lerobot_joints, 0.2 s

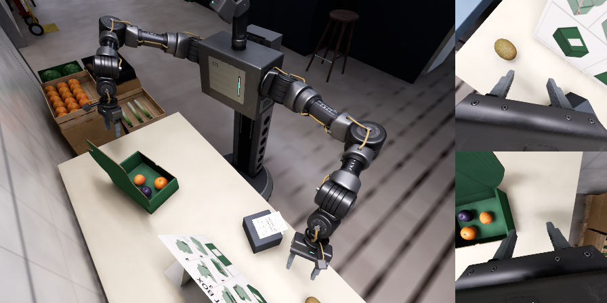R joints 115 33 -113 97 -70 6 -30, 609 -257 185, 27 2 -96, 7 -100 0, 61. L joints 113 75 -121 79 -60 -1 -68, 535 670 108, 39 12 -91, 30 -96 0, 67. Torso joints 696. Base. Camera 849 628 921, -50 -43 -75, -66 75 1
{"right_j1.pos": 115.0, "right_j2.pos": 32.6, "right_j3.pos": -113.3, "right_j4.pos": 96.8, "right_j5.pos": -69.8, "right_j6.pos": 6.3, "right_j7.pos": -30.3, "right_grip.pos": 56, "left_j1.pos": 112.9, "left_j2.pos": 74.6, "left_j3.pos": -120.7, "left_j4.pos": 79.4, "left_j5.pos": -60.3, "left_j6.pos": -1.3, "left_j7.pos": -68.0, "left_grip.pos": 61, "t1.pos": 695.8, "forward.pos": 0.0, "left.pos": 0.0, "turn_left.pos": 0.0}

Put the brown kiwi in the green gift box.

{"right_j1.pos": 115.0, "right_j2.pos": 32.5, "right_j3.pos": -113.3, "right_j4.pos": 96.7, "right_j5.pos": -69.8, "right_j6.pos": 6.3, "right_j7.pos": -30.4, "right_grip.pos": 56, "left_j1.pos": 110.3, "left_j2.pos": 74.4, "left_j3.pos": -120.7, "left_j4.pos": 67.7, "left_j5.pos": -56.9, "left_j6.pos": 3.5, "left_j7.pos": -76.1, "left_grip.pos": 61, "t1.pos": 695.9, "forward.pos": 0.0, "left.pos": 0.0, "turn_left.pos": 0.0}
